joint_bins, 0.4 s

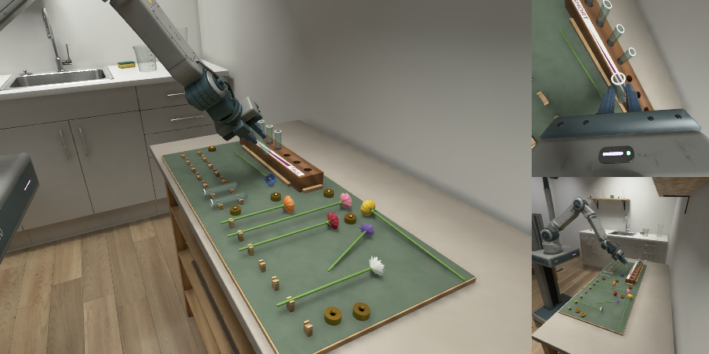R joints -21 46 -12 102 -52 -24 -5, 707 188 949, 63 36 -68, 77 -32 55, 19. Torso joints 588. Base. Camera 440 -679 1273, 28 85 -44, 95 -33 -2

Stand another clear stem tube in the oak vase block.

144 143 151 99 182 137 188 29 128 128 128 128
